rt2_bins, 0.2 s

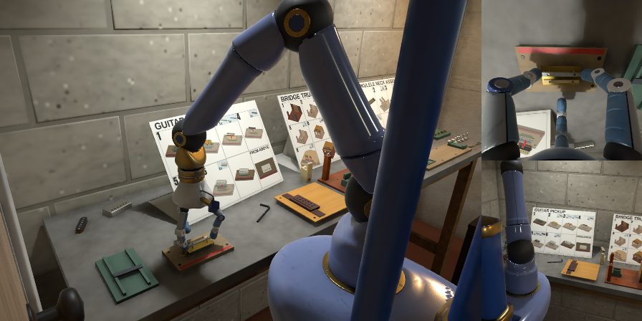R 370 226 44, -4 0 -100, 43 90 -1, 65, tips 0 -43 147, 36 22 147, -31 18 146. Base. Camera -268 526 529, 77 -52 -38, -55 -83 2

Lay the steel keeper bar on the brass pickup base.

0 128 128 127 128 128 128 166 128 128 128 128 128 128 128 128 128 128 128 128
